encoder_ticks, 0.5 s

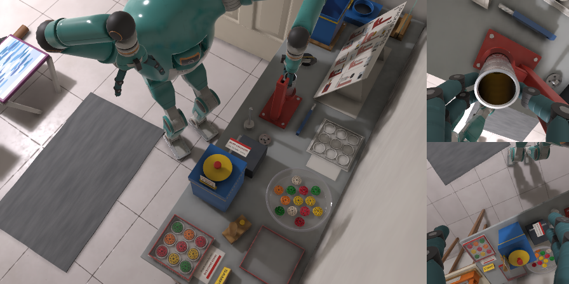R joints 24 142 40 88 -35 114 128, 336 -283 448, 0 0 -100, 0 100 0, 126, tips 0 -75 146, 12 74 147, -12 74 147. L joints 115 80 -72 110 -74 94 16, 469 237 176, 0 0 -100, 74 -67 0, 40, tips 0 29 145, 12 -31 147, -12 -25 146. Torso joints 396. Base. Camera 1049 -473 1440, -37 23 -90, 57 82 -2
2315,3658,2503,3051,1653,3345,3502,126,0,-75,146,12,74,147,-12,74,147,3354,2960,1231,3305,1209,3122,2225,40,0,29,145,12,-31,147,-12,-25,146,396,0,0,2048

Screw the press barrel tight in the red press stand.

2315,3659,2503,3050,1653,3344,3502,126,0,-75,146,12,74,147,-12,74,147,3357,2965,1223,3297,1205,3121,2451,45,0,31,145,12,-35,147,-12,-28,146,396,0,0,2048
